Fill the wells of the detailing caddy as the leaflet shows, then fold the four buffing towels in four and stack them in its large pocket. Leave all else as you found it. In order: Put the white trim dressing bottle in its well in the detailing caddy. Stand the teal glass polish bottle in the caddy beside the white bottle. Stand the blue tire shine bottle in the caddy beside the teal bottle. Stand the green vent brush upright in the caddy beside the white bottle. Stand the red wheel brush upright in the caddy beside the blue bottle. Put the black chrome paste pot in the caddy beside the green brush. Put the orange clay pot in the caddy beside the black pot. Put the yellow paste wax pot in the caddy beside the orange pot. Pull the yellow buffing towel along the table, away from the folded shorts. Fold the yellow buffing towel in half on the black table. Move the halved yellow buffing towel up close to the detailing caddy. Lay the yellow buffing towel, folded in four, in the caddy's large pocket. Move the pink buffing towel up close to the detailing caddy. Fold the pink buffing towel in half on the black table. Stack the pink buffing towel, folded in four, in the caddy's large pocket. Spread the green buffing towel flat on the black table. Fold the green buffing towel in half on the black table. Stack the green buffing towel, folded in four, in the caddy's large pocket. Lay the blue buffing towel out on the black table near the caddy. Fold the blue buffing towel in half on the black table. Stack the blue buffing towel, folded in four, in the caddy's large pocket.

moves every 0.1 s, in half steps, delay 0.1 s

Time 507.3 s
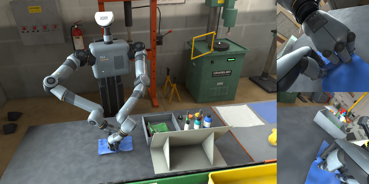C530 R453734507501600499599500512002t516533625i524552625m506551626r487540566e358641532 L455734485500600500599500512000t516463624i524447625m506448624r487460562e502659566

Rt505534486i499485493m500485491
Rr500500497 Lr500499497
Rr500500497
Lr500499498
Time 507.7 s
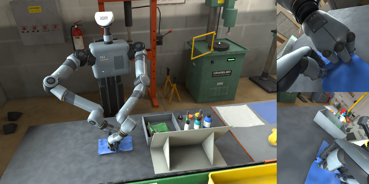C530 R453734507500600499599500512001t516535625i524552625m506551626r487540563e358641532 L455734485500600500599500512000t516463624i524447625m506448624r487459559e502659566

Rr500500497 Lr500499498
Rr500500497
Lr500499499
Rr500501498
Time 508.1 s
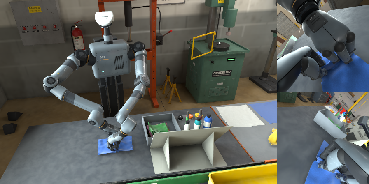C530 R453734507500600499599500512001t516535625i524552625m506551626r487540559e358641532 L455734485500600500599500512000t516463624i524447625m506448624r487458557e502659566

R499504502r500501498 L503504500
R499500502 L503500500
R497494500r500501499 L503494500
R499486502 L503486500
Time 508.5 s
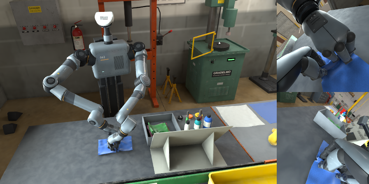C530 R453733507500600499599500512000t516535625i524552625m506551626r487541557e358641532 L455734485500600500599500513000t516463624i524447625m506448624r486457556e502659566

R500480503r500501499 L502478501
R500478500 L502476501
R500474500e495480496 L502474501
R500472503 L500472500e520496501
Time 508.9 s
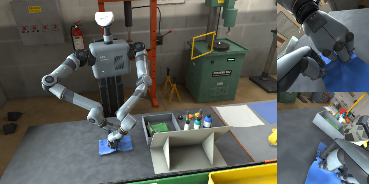C530 R453729507500600499599500512000t516535625i524552625m506551626r486542556e357639532 L456729485500600500599500513000t516463624i524447625m506448624r486457556e505660567

R500470503 L502470501e523494500
R502466504 L502466504e522496502
R501462506502498501500 L503462505
R501460506 L502460504
